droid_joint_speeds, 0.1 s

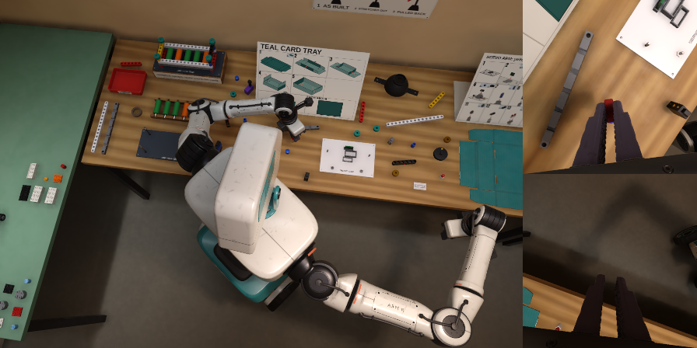R joints 104 68 -107 89 -85 86 -32, 470 -440 239, 0 -1 -100, -79 62 0, 16. L joints 29 39 -40 115 51 -98 -141, 413 184 104, 11 -14 -98, -18 -98 12, 11. Torso joints 385. Base. Camera -59 -203 1524, 18 25 -95, 72 -69 -4

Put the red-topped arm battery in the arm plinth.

[0.00, 0.00, 0.00, 0.00, 0.00, 0.00, 0.00, 0.88, 0.45, -0.57, -0.49, -0.55, -0.19, 0.23, -0.71, 1.00, 0.000, 0.000, 0.000, 0.00]
